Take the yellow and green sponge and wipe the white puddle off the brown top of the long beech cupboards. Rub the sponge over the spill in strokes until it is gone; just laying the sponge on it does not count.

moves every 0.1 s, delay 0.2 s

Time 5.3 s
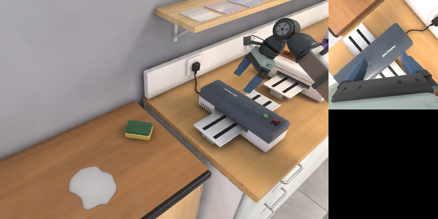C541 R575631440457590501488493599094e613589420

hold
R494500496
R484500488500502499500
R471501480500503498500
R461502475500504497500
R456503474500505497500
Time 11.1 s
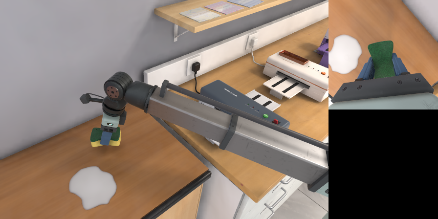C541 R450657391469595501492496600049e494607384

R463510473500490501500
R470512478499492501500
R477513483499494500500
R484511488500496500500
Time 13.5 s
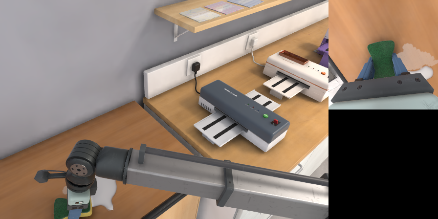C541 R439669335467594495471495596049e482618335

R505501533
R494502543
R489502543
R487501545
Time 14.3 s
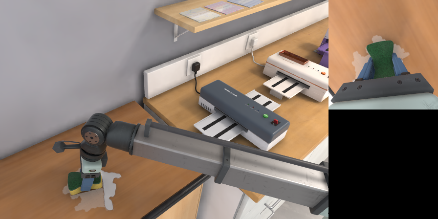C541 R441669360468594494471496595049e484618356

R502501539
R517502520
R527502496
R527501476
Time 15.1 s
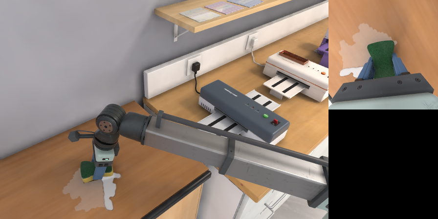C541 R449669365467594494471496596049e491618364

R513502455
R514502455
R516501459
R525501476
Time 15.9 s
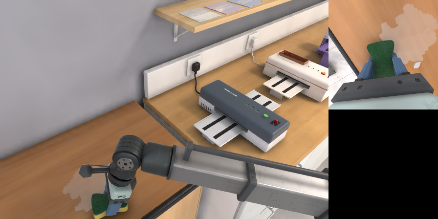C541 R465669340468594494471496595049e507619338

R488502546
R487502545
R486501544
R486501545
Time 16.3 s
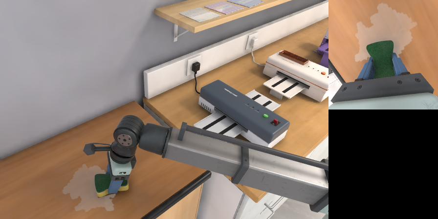C541 R462669358468595494470496595049e505618354

R486501544
R489501536
R492501527
R496501514
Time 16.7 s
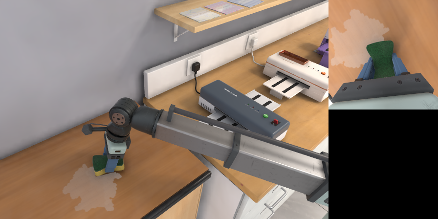C541 R457669374468595494470497595049e498618371

hold
hold
R500492503
R503482505500502500500
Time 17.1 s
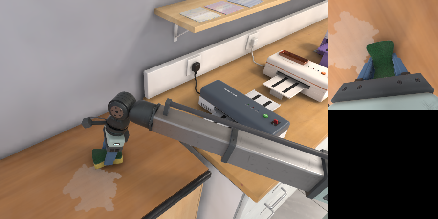C541 R455669381468595494470496595049e496618377

R510475512500506500500
R517474521500509499500
R523483530500513499500
R527494535501516500500
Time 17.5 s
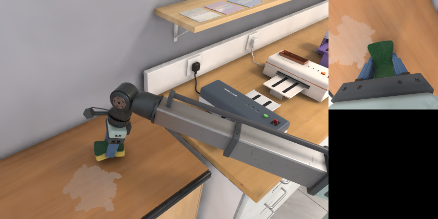C541 R457662384468595495475496597049e498612379

R530499538501516500500
R530501537500516500500
R528508535500515500500
R523515529500513500500
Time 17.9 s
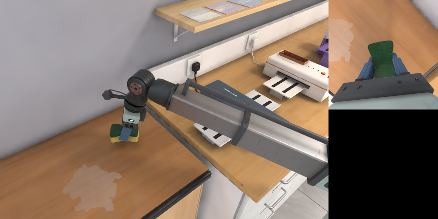C541 R470658401469595504500496600049e509608388

R516519520500509500500
R507519509501504500500
R503515505501502500500
R501510502
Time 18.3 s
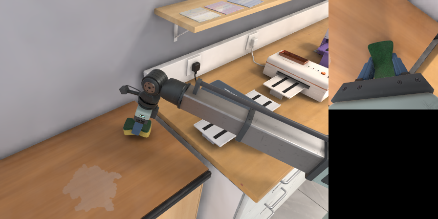C541 R478665412469595508516496599049e518613396

R501506500
hold
hold
hold
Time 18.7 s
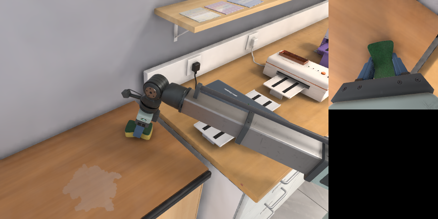C541 R479668413469595509517496598049e519618396

R500500500500500500535
hold
hold
hold
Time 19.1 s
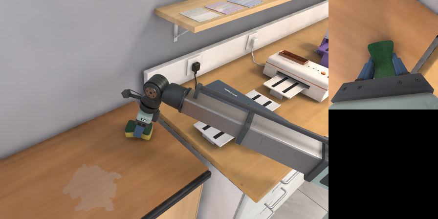C541 R479668413469595510517496598049e519618396

hold
hold
hold
hold
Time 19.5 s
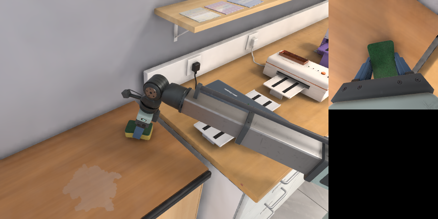C541 R479668413469595510517496598064e519618396

hold
hold
R502494499
R505484498
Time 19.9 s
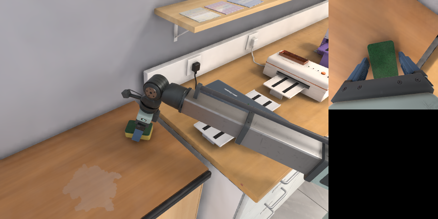C541 R479668413469595510517496598084e519618396

R509473497500500500503
R513462497
R515455496500500500508
R515455495
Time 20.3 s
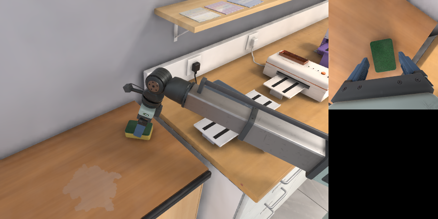C541 R482659412469595510517496598084e521612395

R513461496
R510469497
R506481498
R502492499
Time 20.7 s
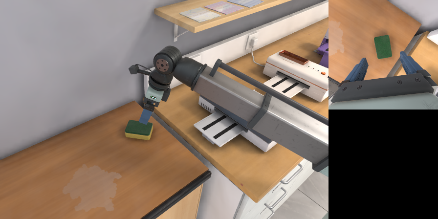C541 R488643410469595510517496598092e527595394

hold
hold
hold
hold
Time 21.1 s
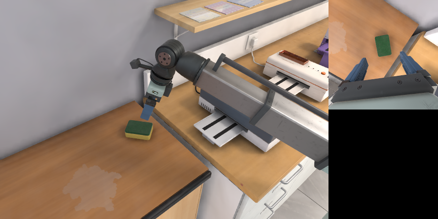C541 R489638410469595510517496598092e528591393

hold
hold
hold
hold
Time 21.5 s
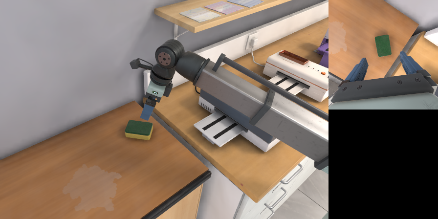C541 R489638410469595510517496598092e528591393

hold
hold
hold
hold
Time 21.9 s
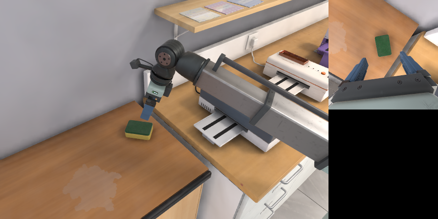C541 R489638410469595510517496598092e528591393

hold
hold
hold
hold
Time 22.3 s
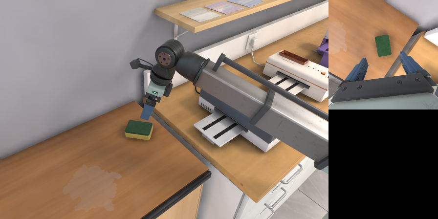C541 R489638410469595510517496598092e528591393

done
